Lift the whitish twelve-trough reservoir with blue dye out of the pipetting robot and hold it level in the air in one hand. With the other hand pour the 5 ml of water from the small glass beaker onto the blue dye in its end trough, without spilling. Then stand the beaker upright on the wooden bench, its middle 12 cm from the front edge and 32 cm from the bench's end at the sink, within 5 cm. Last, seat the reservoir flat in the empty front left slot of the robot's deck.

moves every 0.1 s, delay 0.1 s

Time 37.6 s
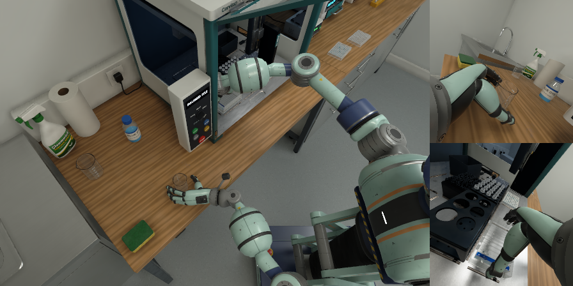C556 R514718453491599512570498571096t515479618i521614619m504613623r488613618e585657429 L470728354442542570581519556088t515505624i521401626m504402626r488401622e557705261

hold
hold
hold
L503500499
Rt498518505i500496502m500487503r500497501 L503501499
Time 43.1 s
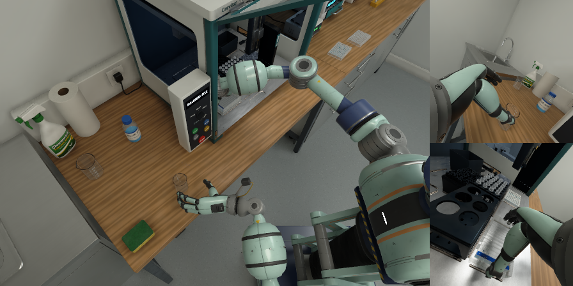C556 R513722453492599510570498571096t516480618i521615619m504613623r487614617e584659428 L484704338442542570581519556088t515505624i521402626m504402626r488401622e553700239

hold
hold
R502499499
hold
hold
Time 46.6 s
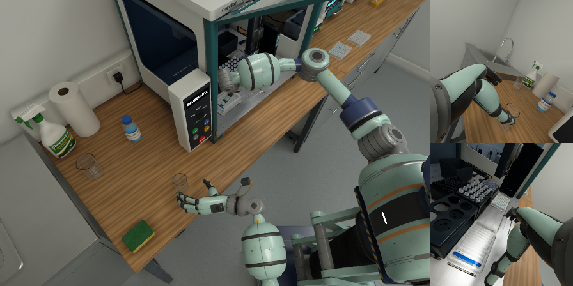C556 R526706444492599511570498571096t515469611i521624611m504625612r487626609e596653434 L484704338442542570581519556088t515505624i521402626m504402626r488401622e553700239

R525479482e504474496
R518486488e498480494
R511492493e492487493
R506497498499500499500e489492493
R503499500
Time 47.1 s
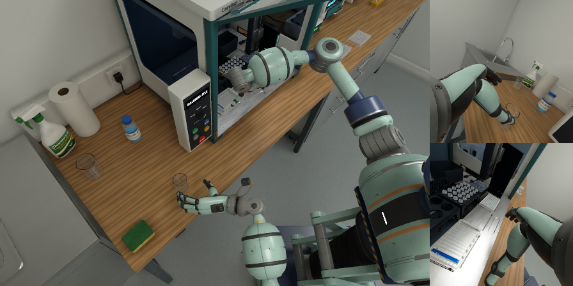C556 R534700438493599510570498571096t515469611i521624611m504625612r487626609e601646435 L484704338442542570581519556088t515505624i521402626m504402626r488401622e553700239

hold
hold
hold
hold
hold
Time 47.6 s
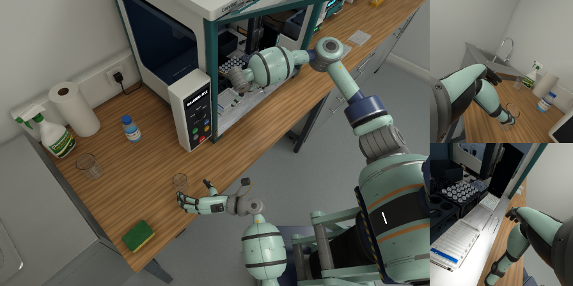C556 R534699438493599510570498571096t515469611i521624611m504625612r487626609e601646435 L484704338442542570581519556088t515505624i521402626m504402626r488401622e553700239

hold
hold
hold
hold
hold
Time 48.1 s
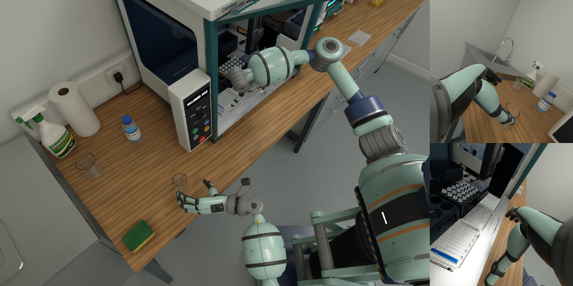C556 R534699438493599510570498571096t515469611i521624611m504625612r487626609e601646435 L484704338442542570581519556088t515505624i521402626m504402626r488401622e553700239

hold
hold
hold
hold
hold
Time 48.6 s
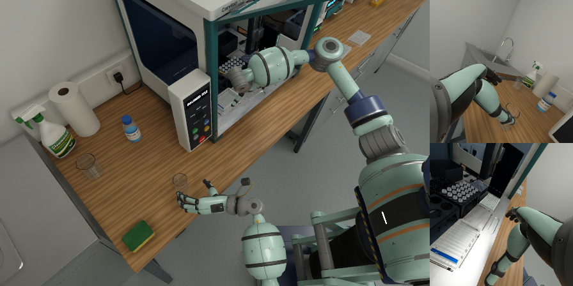C556 R534699438493599510570498571096t515469611i521624611m504625612r487626609e601646435 L484704338442542570581519556088t515505624i521402626m504402626r488401622e553700239

done
